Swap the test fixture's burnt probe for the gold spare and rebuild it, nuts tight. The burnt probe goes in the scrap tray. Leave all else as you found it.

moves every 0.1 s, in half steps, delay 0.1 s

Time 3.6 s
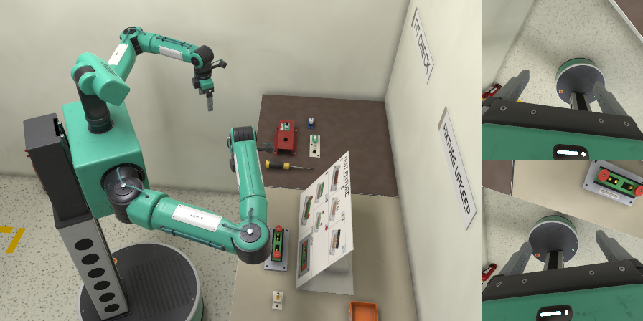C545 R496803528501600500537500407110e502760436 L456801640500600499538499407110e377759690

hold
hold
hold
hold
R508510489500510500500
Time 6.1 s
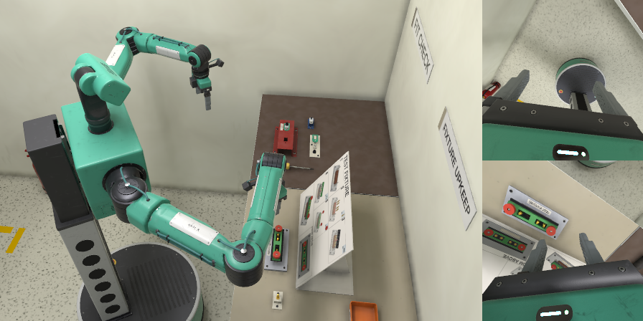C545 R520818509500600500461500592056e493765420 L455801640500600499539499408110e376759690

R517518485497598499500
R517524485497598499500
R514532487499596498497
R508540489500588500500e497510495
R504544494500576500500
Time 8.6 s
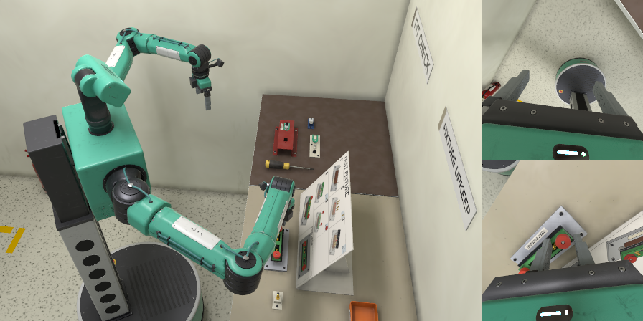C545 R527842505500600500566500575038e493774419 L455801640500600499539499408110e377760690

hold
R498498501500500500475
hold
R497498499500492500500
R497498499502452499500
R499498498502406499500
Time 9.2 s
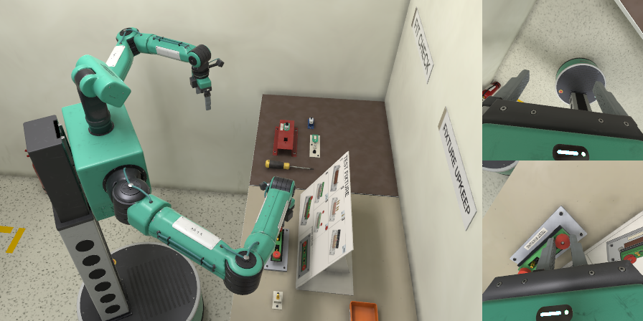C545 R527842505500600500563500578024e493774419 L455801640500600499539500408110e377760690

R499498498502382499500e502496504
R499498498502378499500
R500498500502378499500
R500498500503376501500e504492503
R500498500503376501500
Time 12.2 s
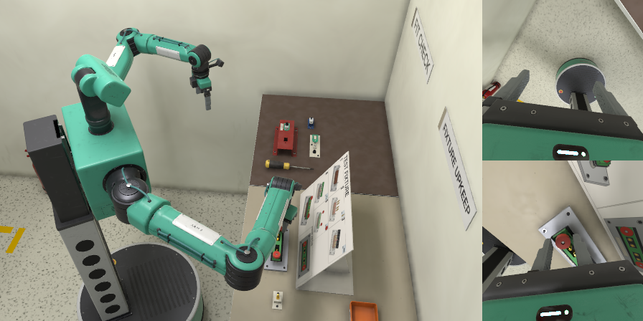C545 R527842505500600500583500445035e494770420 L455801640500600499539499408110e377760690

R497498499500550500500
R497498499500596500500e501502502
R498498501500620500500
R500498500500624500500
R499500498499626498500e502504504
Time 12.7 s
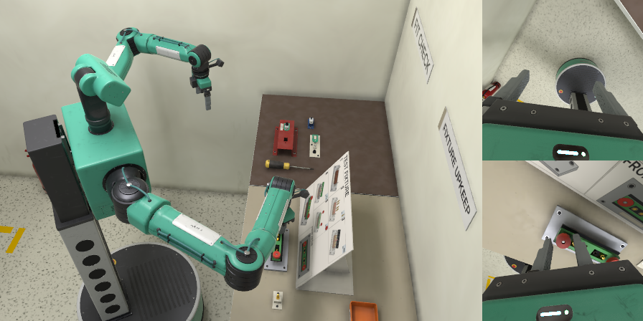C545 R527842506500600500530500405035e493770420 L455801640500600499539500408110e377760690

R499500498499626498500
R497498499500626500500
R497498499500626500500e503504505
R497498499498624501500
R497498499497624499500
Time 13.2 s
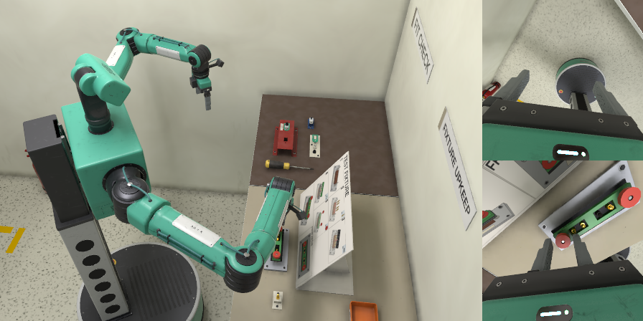C545 R527842505500600500427500432035e493771420 L455801640500600499539500408110e377760690

R499498498499626498500e503504505
R499498498499626498500
R497498499500624500500
R497498499500624500500e502504504
R500498500499626498500
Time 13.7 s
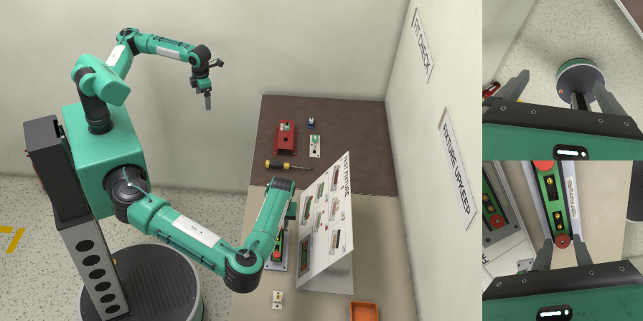C545 R527842505500600500407500536035e493772420 L455801640500600499539499408110e377760690

R500498500497626499500
R497500499498626501500e502504504
R497500499500624500500
R497498499499624498500
R497498499497624499500e504500505
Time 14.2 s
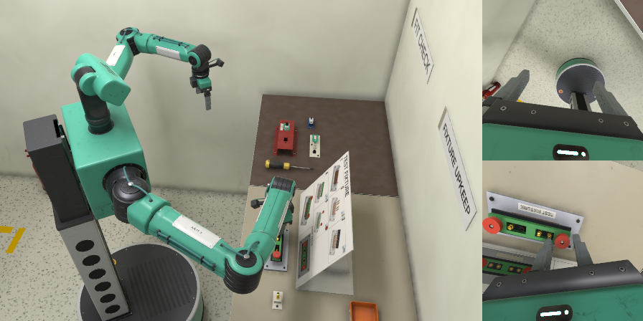C545 R527842505500600500492500600035e493773419 L455801640500600499539500408110e377759690

R497498499498626501500
R500498500499626498500
R497498499499624498500
R497500499500616500500
R499498498500576500500e503502505
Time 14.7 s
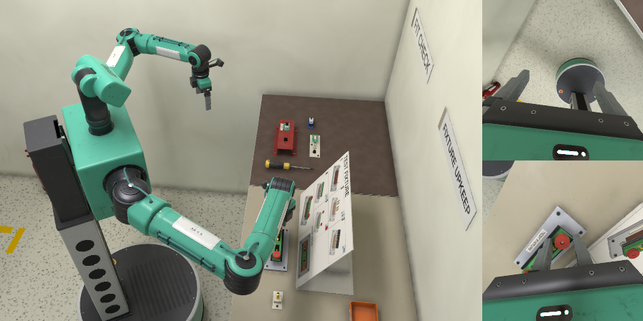C545 R527842505500600500586500551035e493775419 L455801640500600499539499408110e377760690

R499500498498530501500
R498498501
hold
hold
hold
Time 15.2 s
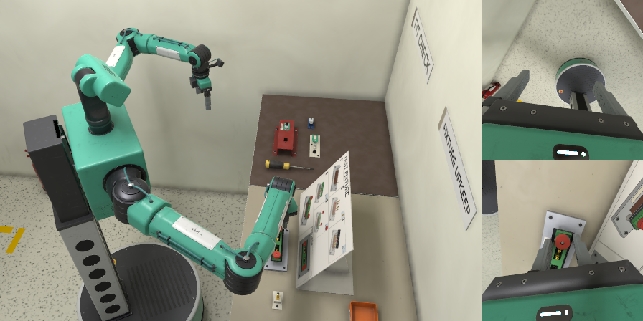C545 R527842505500600500595500530035e493774420 L455801640500600499539499408110e377760690

R497498499500500500478
hold
hold
hold
R499498498502474499500
R499498498502426499500
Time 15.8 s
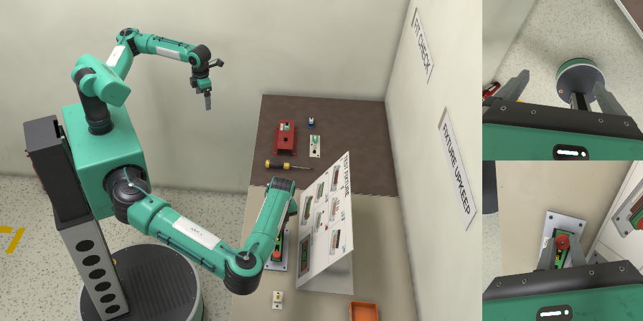C545 R527842505500600500595500531023e493774419 L455801640500600499539499408110e377760690

R499498498502388499500e504492503
R499498498500376500500 Le502496499
R500498500500376500500
R500498500502374499500
R500498500502374499500
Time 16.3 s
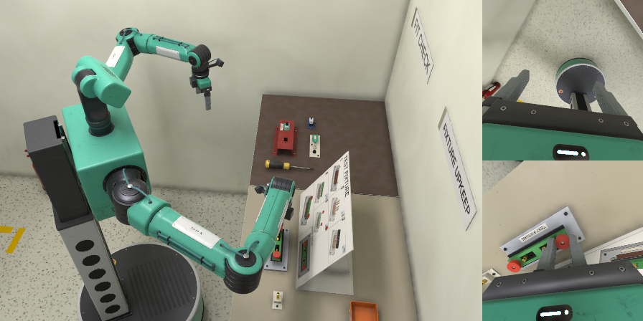C545 R527842505500600500526500597023e493773420 L455801640500600499539500408110e377759690

R500498500502374499500
R500498500503376501500
R500498500503374501500e502496504
R500498500503374501500 Le504504500
R501498502503374501500
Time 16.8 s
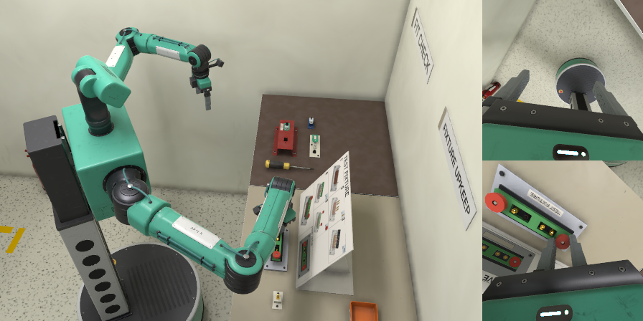C545 R527842505500600499424500564023e493772420 L455801640500600499539500408110e377759690

R501498502503376501500e503494501
R499498503504376500500
R499498503503374501500
R499498503503374501500
R498498501503374501500e503496505
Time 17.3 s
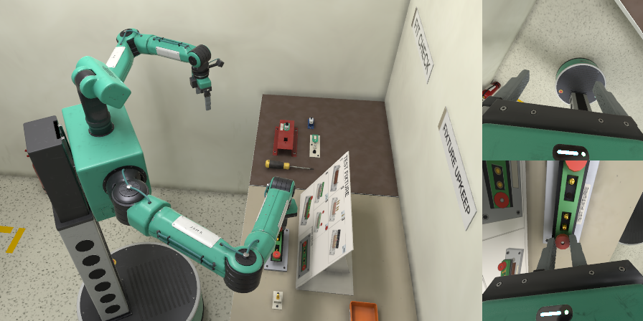C545 R527842505500600499409500459023e493771420 L455801640500600499539500408110e377761690

R498498501503374501500
R498498501503374501500
R498498501501376502500e504494503
R496498502501376502500
R496498502503374501500
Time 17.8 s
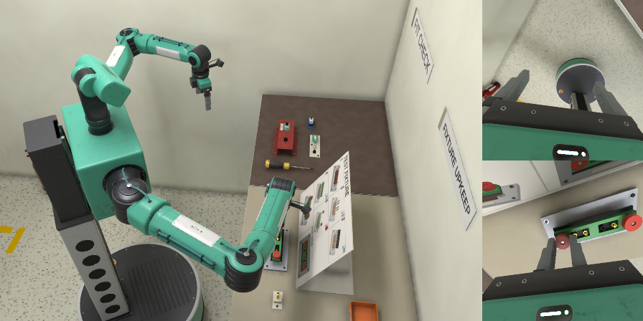C545 R527842505500600500497500400023e494770420 L455801640500600499539500408110e377761690

R496498502503374501500
R498498501503374501500e503496505
R498498501503402501500
R498498501502450499500
hold
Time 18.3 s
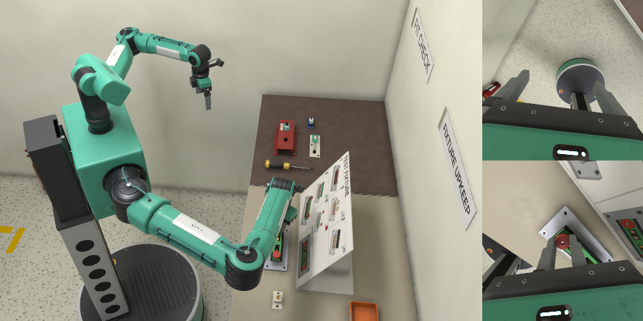C545 R527842505500600500582500443023e494769420 L455801640500600499539500408110e377759690

hold
hold
R497498499500500500512
hold
hold
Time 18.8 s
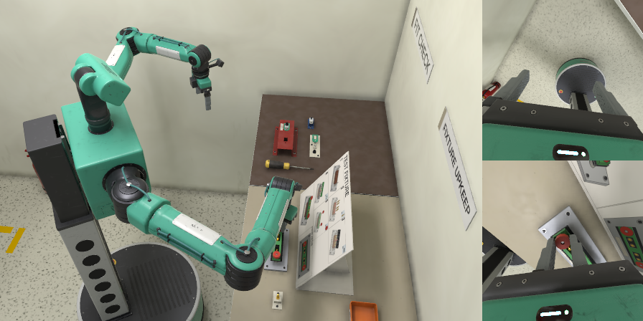C545 R527842505500600500583500445035e494769420 L455801640500600499539500408110e377759690

hold
R498498501500528500500
R498498501500574500500
R499498498500610500500
R499498498500624500500
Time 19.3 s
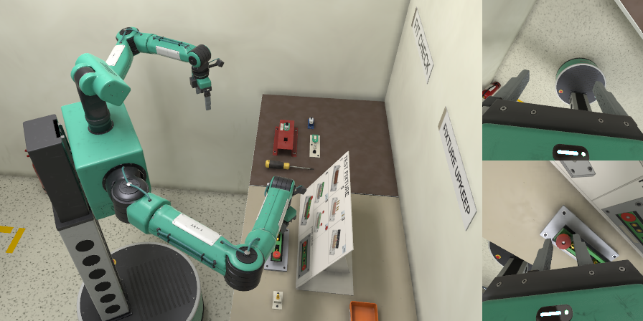C545 R527842505500600500551500414035e493770420 L455801640500600499539499408110e377759690

R499498498499626498500e503502505
R497498499497626499500
R497498499500624500500
R497500499500626500500e501506502
R499500498500626500500
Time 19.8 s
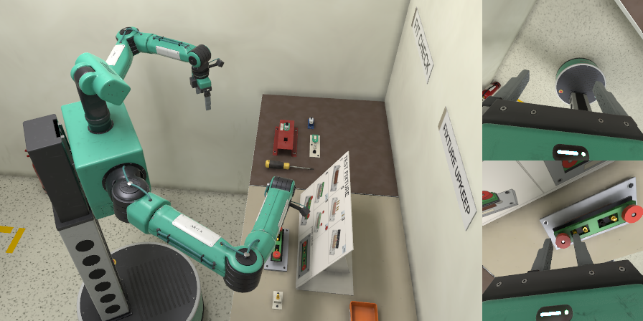C545 R527842505500600500444500417035e493771420 L455801640500600499539499408110e376759690

R500498500497624499500
R499498498497624499500e502504504
R497498499499624498500
R497498499500626500500
R497498499500626500500e502504504
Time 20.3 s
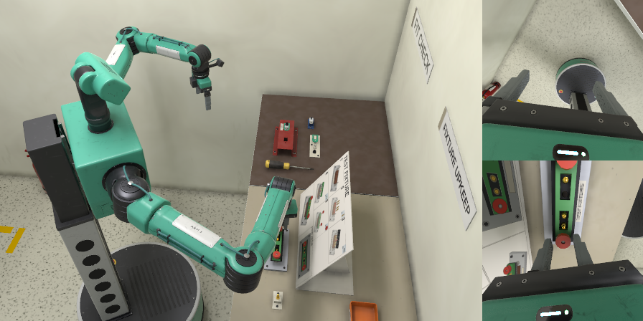C545 R527842505500600500401500514035e493773420 L455801640500600499539500408110e376759690

R497498499499626498500
R497498499499626498500
R497498499500624500500e502506504
R500498500498624501500
R498498501498626501500
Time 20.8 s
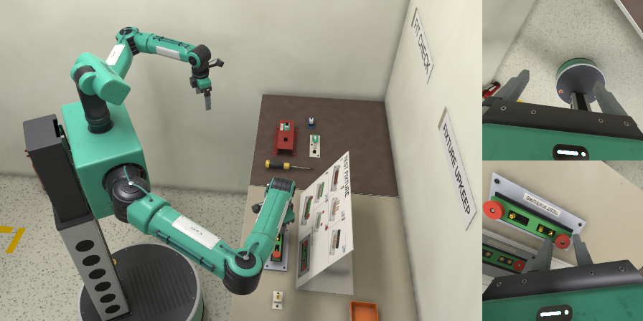C545 R527842505500600500470500595035e493774419 L455801640500600499539500408110e376759690

R497500499497626499500e502504504
R497498499499624498500
R497498499499624498500
R497500499500626500500e502506504
R500498500498626501500
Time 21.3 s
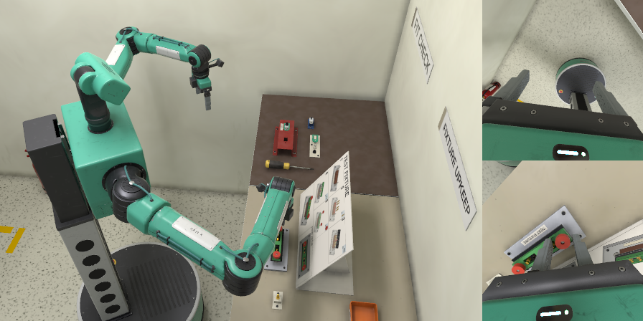C545 R527842505500600500573500568035e492775419 L455801640500600499539500408110e376759690

R500496500498600501500
R497498499500552500500
hold
hold
hold
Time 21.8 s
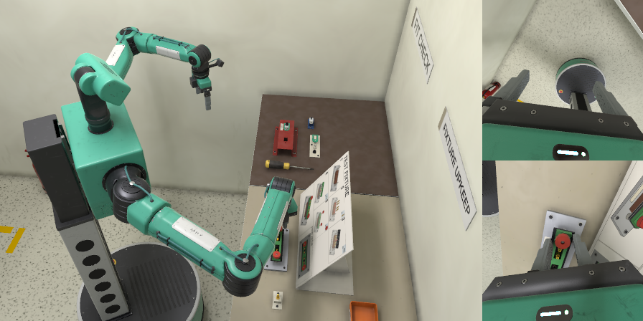C545 R527842505500600501596500529035e492775419 L455801640500600499539500408110e376759690

R498498501500498500478
hold
hold
hold
R499498498500474500500
R499498498500426500500e504492503
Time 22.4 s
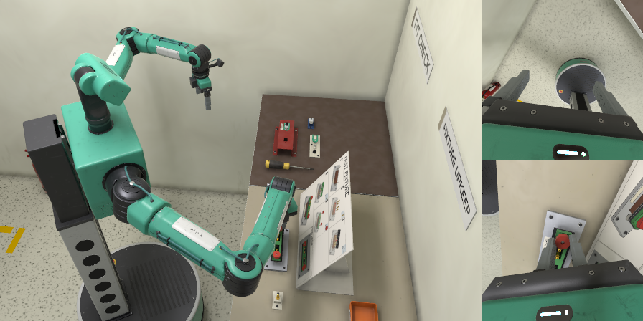C545 R527842505500600501595500531023e492775419 L455801640500600499539500408110e376759690

R499498498500390500500
R499498498500376500500
R500498500502374499500
R500498500502374499500e504490503
R500498500502376499500
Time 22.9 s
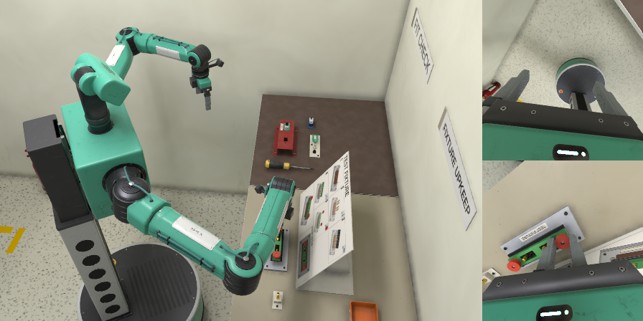C545 R527842505500600500525500597023e493774419 L455801640500600499539499408110e377759690

R500498500502376499500
R500498500503374501500
R500498500503374501500
R498498501503374501500e502496504
R498498501503374501500
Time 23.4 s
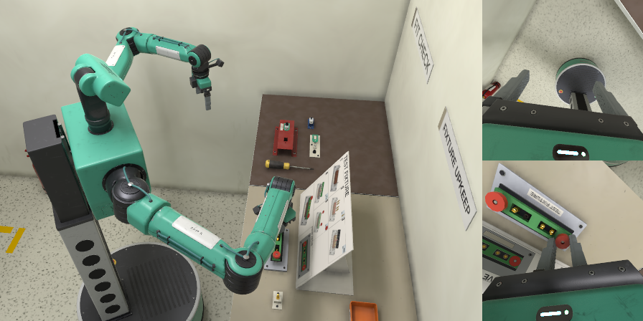C545 R527842505500600500424500565023e493773420 L455801640500600499539499408110e377759690

R498498501503376501500
R498498501503376501500e504492503
R498498501503374501500
R498498501501374502500
R498498501500374500500
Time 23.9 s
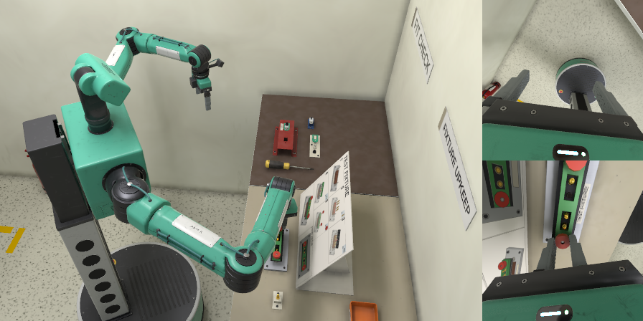C545 R527842505500600500409500459023e493771420 L455801640500600499539500408110e377759690

R498498501502374499500
R498498501503374501500e503496505
R498498501503376501500
R498498501503376501500
R498498501502374499500
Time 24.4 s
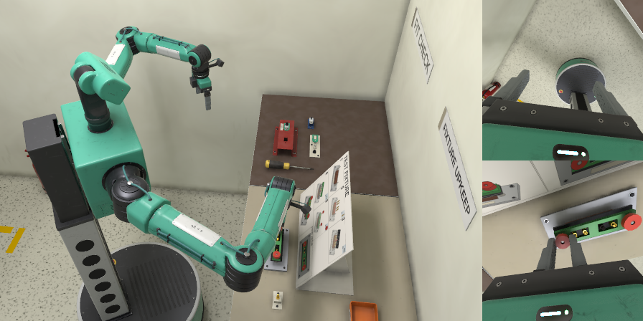C545 R527841505500600500497500400023e493771420 L455801640500600499539500408110e376758690

R498498501503374501500e504492503
R498498501503376501500
R498498501503402501500
R498498501500448500500
hold
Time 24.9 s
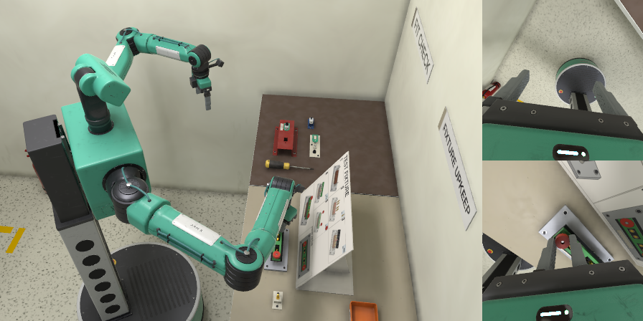C545 R527841505500600500582500443023e493770420 L455801640500600499539499408110e377759690

hold
R498498501502502499512
hold
R497498499501500502500
hold
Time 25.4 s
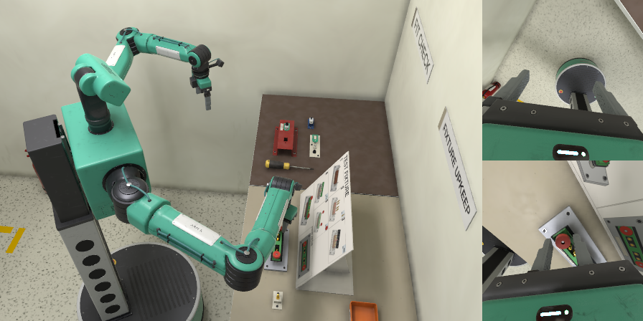C545 R527841505500600500583500444035e493770420 L455801640500600499539499408110e377759690

R497498499500508500500
R498498501499550498500
R500498500499596498500
R499500498500620500500e503502505
R499500498500626500500
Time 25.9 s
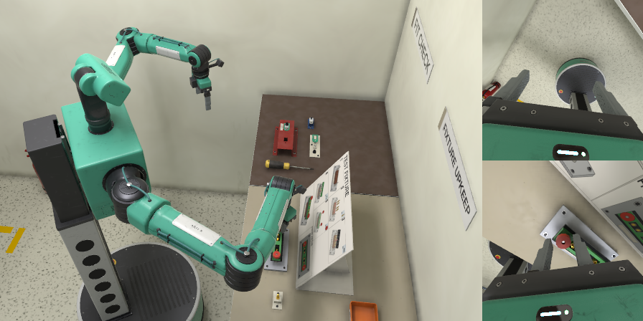C545 R527841506500600500551500414035e493770420 L455801640500600499539499408110e377759690

R497498499500626500500
R497498499498626501500
R499498498498624501500e502504504
R499498498499624498500
R497498499499624498500
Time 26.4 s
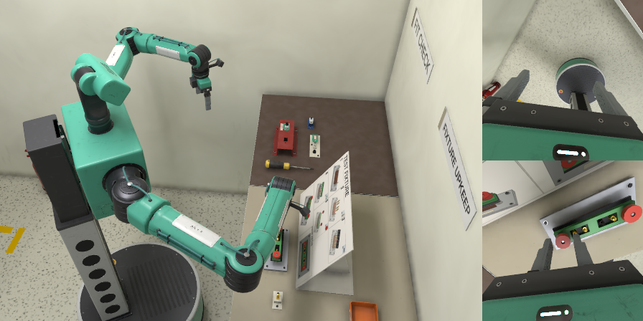C545 R527841505500600500444500417035e493771420 L455801640500600499539500408110e376759690

R497500499500626500500e502504504
R498498501500626500500
R500498500497626499500
R497498499497624499500
R497498499499624498500e502502504
